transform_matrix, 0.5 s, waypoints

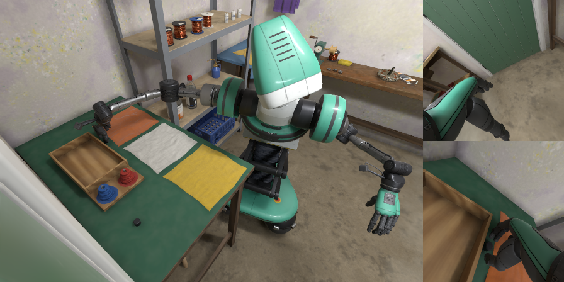R 431 -734 810, -1 0 -100, -36 -93 1, 34, tips 15 22 124, 24 71 125, 7 71 125, -10 40 66, -21 39 60. L 311 459 685, 0 0 -100, -100 0 0, 96, tips 15 12 123, 21 -106 124, 4 -106 125, -13 -107 122, -28 -104 102. Base. Camera 930 43 1488, -67 -29 -68, -38 92 -1
right matrix: 0.934 -0.357 -0.006 0.431 -0.357 -0.934 -0.004 -0.734 -0.004 0.006 -1.000 0.810; gripper: 0.034; thumb: 0.015 0.022 0.124; index: 0.024 0.071 0.125; middle: 0.007 0.071 0.125; ring: -0.010 0.040 0.066; little: -0.021 0.039 0.060
left matrix: 0.000 -1.000 -0.001 0.311 -1.000 0.000 0.001 0.459 -0.001 0.001 -1.000 0.685; gripper: 0.096; thumb: 0.015 0.012 0.123; index: 0.021 -0.106 0.124; middle: 0.004 -0.106 0.125; ring: -0.013 -0.107 0.122; little: -0.028 -0.104 0.102
base: 0.000 0.000 0.000

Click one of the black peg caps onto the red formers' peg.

right matrix: 0.934 -0.356 -0.006 0.431 -0.356 -0.934 -0.003 -0.734 -0.005 0.005 -1.000 0.794; middle: 0.006 0.071 0.125; ring: -0.010 0.040 0.067
left matrix: 0.000 -1.000 -0.001 0.311 -1.000 0.000 0.001 0.459 -0.001 0.001 -1.000 0.684
